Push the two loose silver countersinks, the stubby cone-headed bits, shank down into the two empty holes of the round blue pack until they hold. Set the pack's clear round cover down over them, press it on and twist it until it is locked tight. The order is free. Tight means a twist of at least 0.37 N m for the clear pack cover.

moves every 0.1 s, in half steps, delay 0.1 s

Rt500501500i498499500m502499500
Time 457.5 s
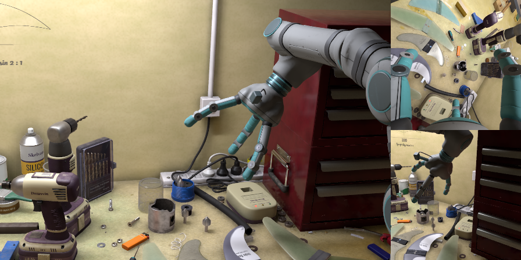C520 R521614537439578487451476584184t500394679i591553679m409553679e582550442

Rt500502500i494497501m506497501
Rt500528508i478488507m522488507
Rt500532508i478487506m522487506
Rt500532507i478487505m522487505
Rt500536501i478487502m522487502
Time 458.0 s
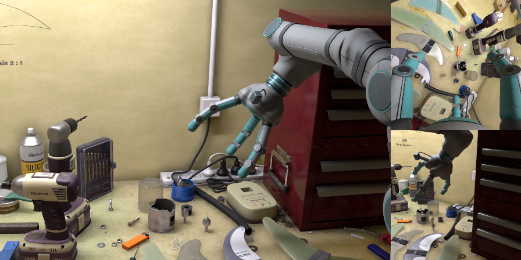C520 R521614537439578487451476584152t500416685i575544684m425544684e582550442

Rt500540496i478487501m522487501
Rt500540491i478487499m522487499
Rt500538486i479488497m521488497
Rt500536481i483490496m517490496
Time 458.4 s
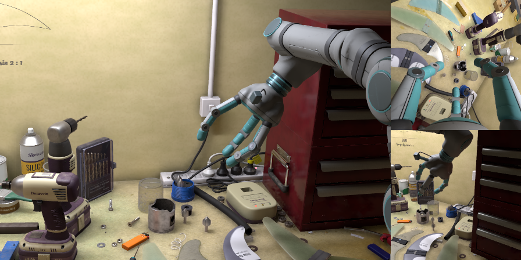C520 R521614537439578487451476584080t500463684i549528686m451528686e582550442

Rt500533478i487492496m513492496
Rt500527479i490494496m510494496
Rt500522481i494496496m506496496
Rt500518484
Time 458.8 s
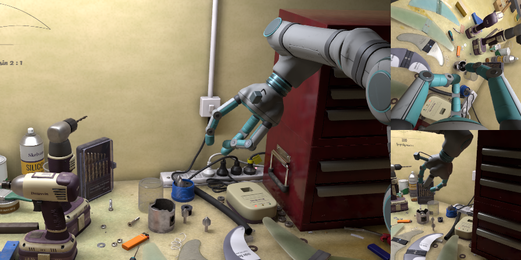C520 R521614537439578487451476584031t500505659i531517681m469517681e582550442

R500504500502500499500t500517479
R499512503506502498500t500516478
R496528506510502498500t500510484
R495542508516504498500t500505490
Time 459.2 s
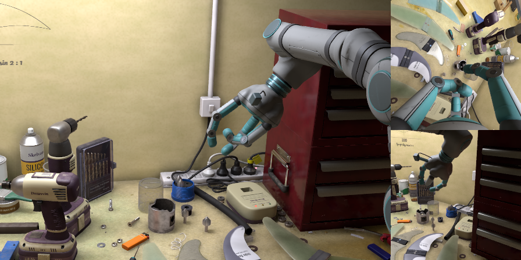C520 R521616537440579489451475584041t500529635i527515679m473515679e582550441

R493556511521504494500t500501494
R492564513524506491500t500500494
R491572516526506489500
R491574516527506486500
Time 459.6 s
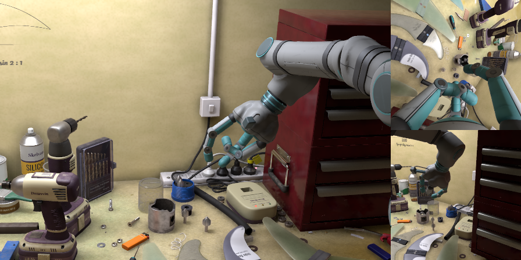C520 R519628540442582502452464580044t500534623i527515679m473515679e583549437

R489574517526504484500
R489574517523504481500
R488574515520506478500t500501501
R488574515519506476500
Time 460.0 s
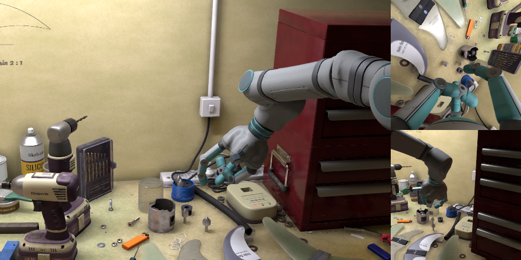C520 R517644545453586519450456574044t500533621i527515679m473515679e581550435

R490568514517504477500t500501502
R493558509512502481500
R493544505509502484500
R496530501507502489500
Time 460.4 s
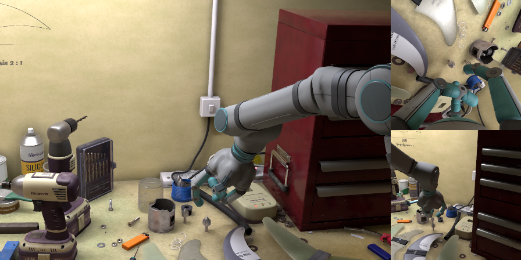C520 R516659548468590530444457571045t500535623i527515679m473515679e577552437

R498516501504500494500
R500506500501500497500
hold
hold
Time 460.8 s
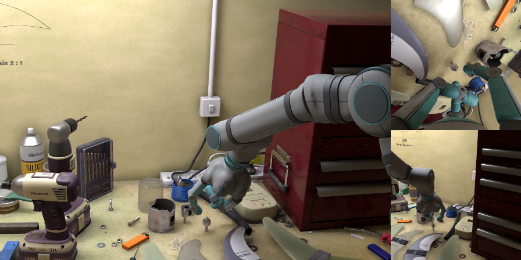C520 R515664548473591533442458570045t500535623i527515679m473515679e575553438

R500510500
R501520502
R501532502
R501534502
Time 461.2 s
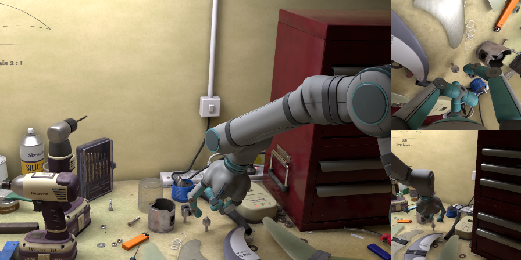C520 R515666548473591533442458570045t500535623i527515679m473515679e574553439

R500532500
R500524500
R499514498
hold
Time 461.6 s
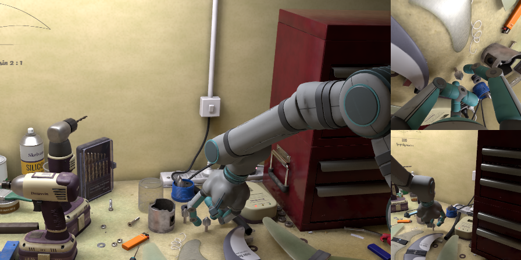C520 R515673549473591533442458570045t500535623i527515679m473515679e572555442

R500498500
hold
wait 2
Ri493497501m507497501
hold
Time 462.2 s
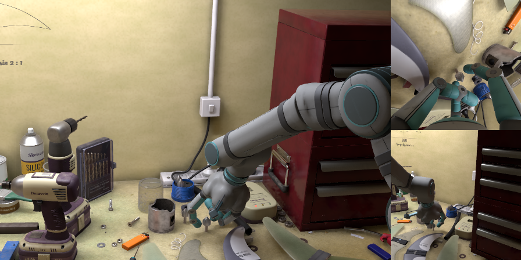C520 R515673549473591533442458570045t500535623i527515679m473515679e572555442

Ri493496501m507496501
Ri493496500m507496500
Ri493496500m507496500
Ri493496499m507496499
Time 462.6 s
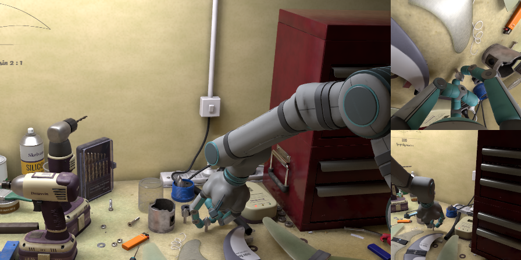C520 R515673549473591533442458570034t500535623i520512680m480512680e572555442

Ri493496500m507496500
Ri492497499m508497499
Rt500499499i490497498m510497498
Rt500499498i489498497
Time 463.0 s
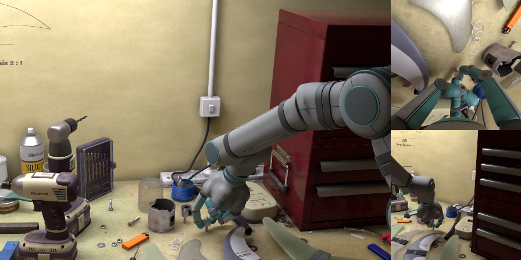C520 R515673549473590533442457570031t500534623i519509682m481509682e573555441

Rt500499498
Rm510498496
R502504499
R502496499500496500500
R499482503502492499500
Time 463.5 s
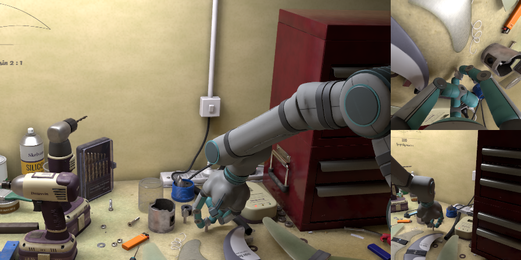C520 R515672549473590533442457569030t500533621i518509683m482509683e573554441

R495466521504486499500
R492456541506478500500
R488458562508474499500
R486462578510472498500
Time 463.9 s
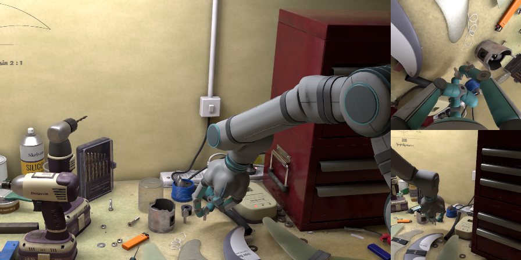C520 R514665555469589533433455559030t500533621i518509683m481509683e573554442

R483470583511470500500
R482472585511470502500
R482472585511470500500
R482474585511470500500
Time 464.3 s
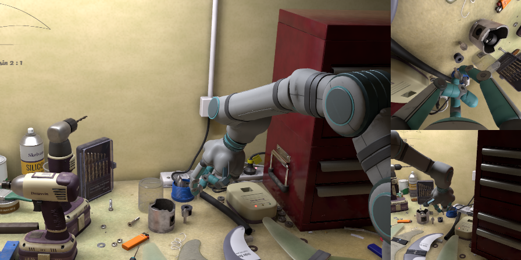C520 R510658573462587531422451539030t500533621i518509683m481509683e570559454

R482476585511470502500
R482480585511470502500
R481492577511474502500
R483504566510478503500
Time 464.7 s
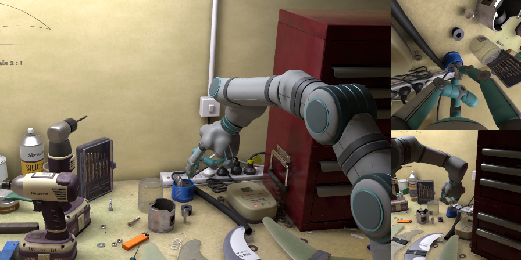C520 R505653592454584528416449516030t500533621i518509683m481509683e566569470

R487514545508484504500
R494516524507490502500
R496510508
hold
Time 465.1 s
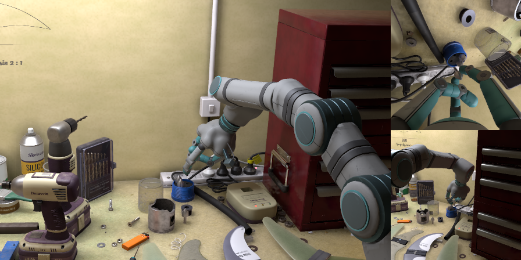C520 R503656600450582527415447504030t500533621i518509683m481509683e564579480

hold
R500498500
R500502500
R500510500
R502520499499500498500
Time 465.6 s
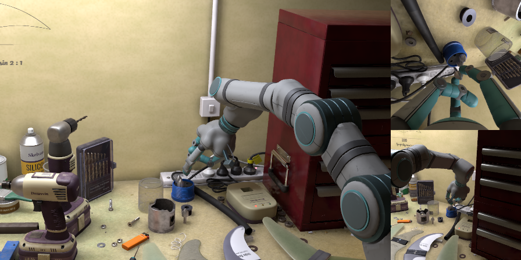C520 R503656600450582528415447504030t500533621i518509683m481509683e564579480

R504526499
R502524499499500498500
R502518499
R500510500
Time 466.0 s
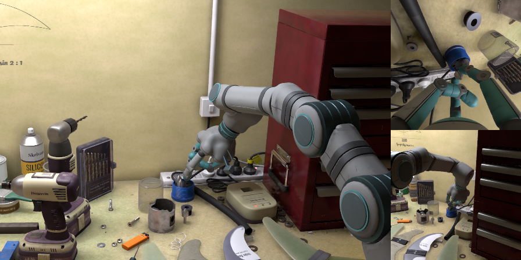C520 R503661600451583527415448505030t500533621i518509683m481509683e563580480

R500506500
hold
R503504497
R502504495
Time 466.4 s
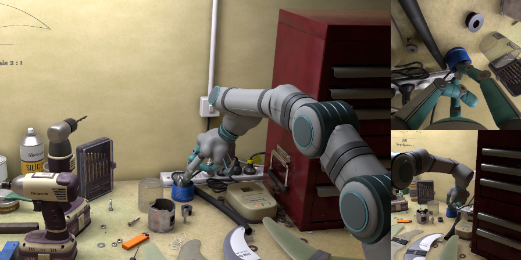C520 R503663600451583527415448505030t500533621i518509683m482509683e563580481

R502502495
hold
R501496497497500497500
R500498500490500495500
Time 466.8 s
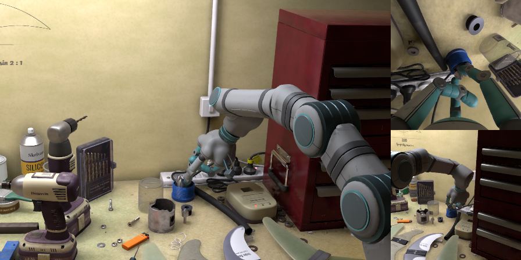C520 R504664599451583527414448505030t500533621i518509683m482509683e564580480

R496496506485500493500
R495498510479500489500
R495498510477500489500
R497502510480500490500
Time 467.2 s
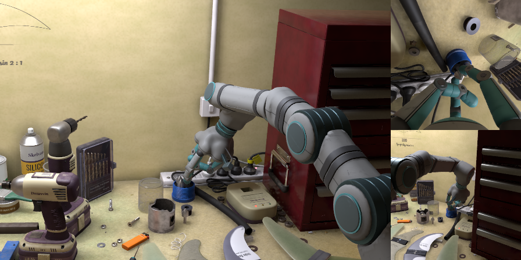C520 R503663600457588518412454510030t500533621i518509683m482509683e561587485

R496500508485500493500
R498502505490500495500
hold
hold
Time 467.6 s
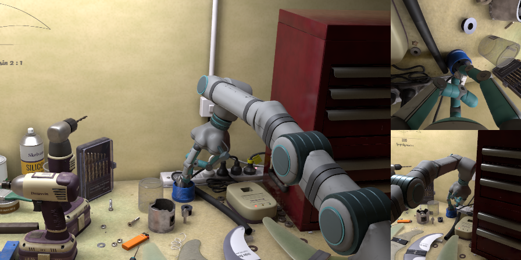C520 R503663601462592507409461516030t500533621i518509683m482509683e557602493

hold
hold
hold
R500504500
R500506500
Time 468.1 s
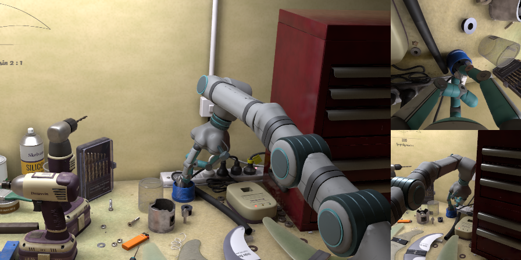C520 R503663601462592506409461516030t500533621i518509683m482509683e557603494

R500510500
R500512500
R499514498
R499510498
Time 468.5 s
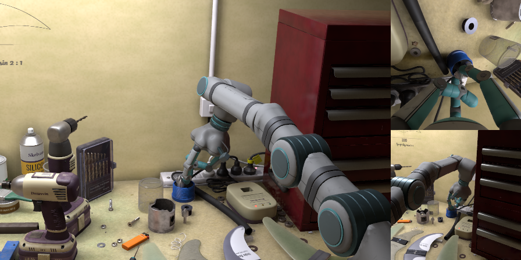C520 R503665601462592506409461515030t500533621i518509683m482508683e557603494

hold
hold
R500504500
R500502500
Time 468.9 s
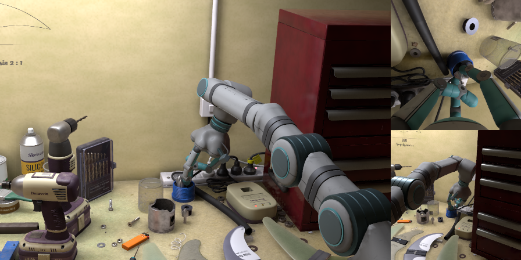C520 R503665601462592506409461515030t500533621i518509683m482509683e557602494

hold
hold
Ri508504501m492504501
Ri507504500m493504500
Rt500500501m493504500
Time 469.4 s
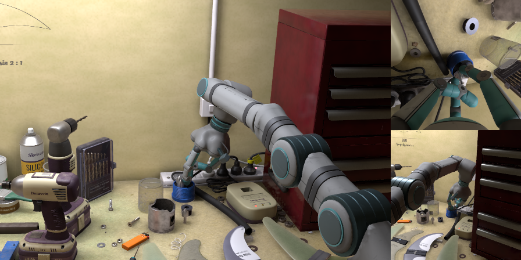C520 R503665601462592506409461515031t500533621i519509683m481509683e557602494

Ri508504500m497502500
Rt500501502i507503501m501500500
Ri505502502m502499500
Ri497497501
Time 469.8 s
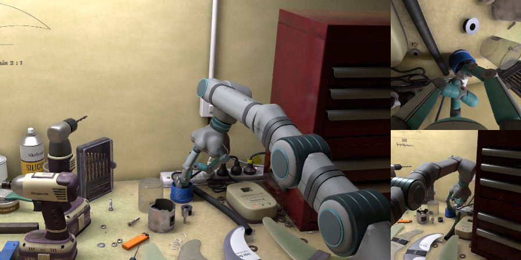C520 R503666601462592506409461516041t500534622i526513683m475513683e557603494

Ri494496500m502499500
Ri493496500
R500500500i493496500
Ri493496499
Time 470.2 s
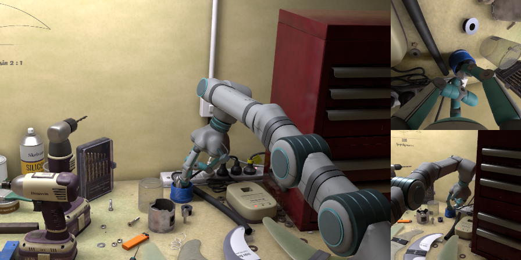C520 R503665601462592506409461516038t500535623i523511684m477511683e557603494

hold
Ri497500498
R500490500i503503499
R500480500i506505500
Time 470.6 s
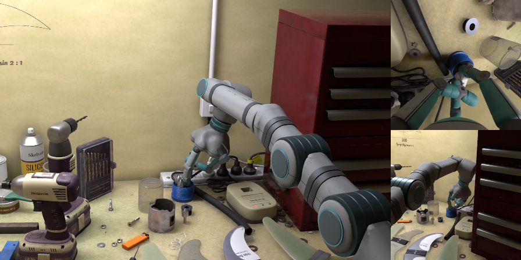C520 R503665601462592506409461516033t500535623i518508683m478511683e557603494

R493466498505500492500i508505500
R487458498512502481500i504502500m499501499
R484458497513504476500t500499499i502501499m498502499
R489470498509504478500i501501498m496504499
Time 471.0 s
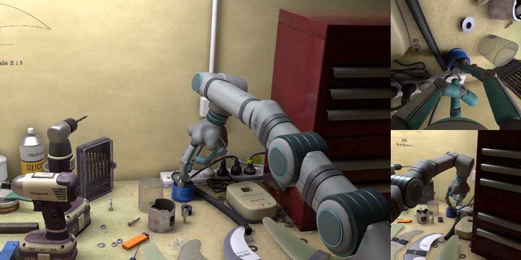C520 R502659601468594510407467514038t500535623i524513683m478511683e554600492

R494486500503502486500i502502499m497503499
R498494501t500500501i502502498m498502498
Ri500501498m500500498
Rm500500498
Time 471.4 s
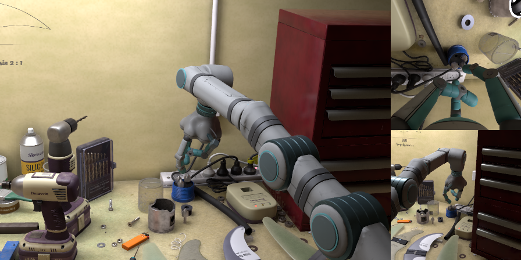C520 R501655601479597514404477515042t500534622i525514681m475514681e550603491

Rt500493520i494497499m506497499
R498500501t500454556
R497500503i495497500
Rt500464532i495497499m505497499
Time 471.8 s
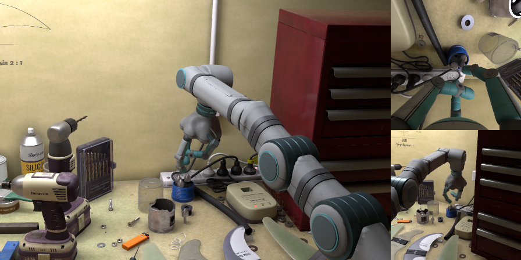C520 R500655601479597514404477515030t500524647i522513679m478512679e550603491

R500502500i495497500m505497500
R500508500i495497500
R500514500i496497500m504498500
R500518500i495497499m505497499
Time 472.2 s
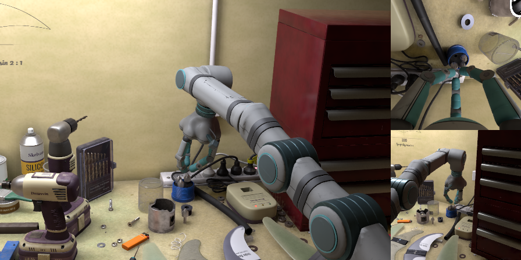C520 R500656601479597514404477515013t500488679i516510679m484509679e550604491

R500516500i495497500m505497500
R500518500t500502499i498499499m502499499
R500518500t500506497i494496496m506497496
R500518500t500500501i499499500m502499500
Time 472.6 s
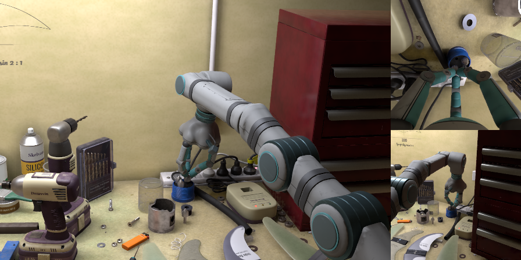C520 R500660601479597514404477515006t500488679i511506679m488507679e550603491

R500520500t500498501i501501501m499501501
R501528497497500499500t500502499i496498498m504497498
R502538495i495497496m505496496
R502546495495500498500
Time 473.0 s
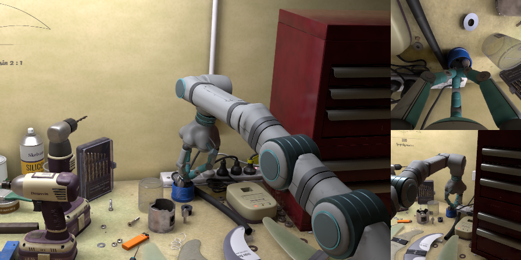C520 R500662602478597515404476515003t500491678i510506678m489507678e550602491

R501550496i495497497
R502558493t500502499
R502566493494500496500m504496498
R502568493
